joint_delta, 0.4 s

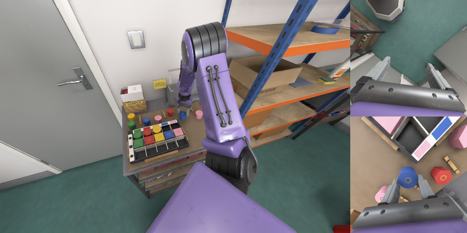R joints 145 16 -36 104 26 -46 32, 408 -518 840, 0 0 -100, 94 35 0, 49. L joints 165 -14 -38 98 49 -94 -12, 430 401 1100, 0 0 -100, 0 100 0, 94. Torso joints 662. Base. Head -50 47. Camera 102 -63 1379, 44 -53 -73, -77 -64 0

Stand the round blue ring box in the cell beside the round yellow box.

R571376552585533463588495 L499500500499500500500500 B500500500
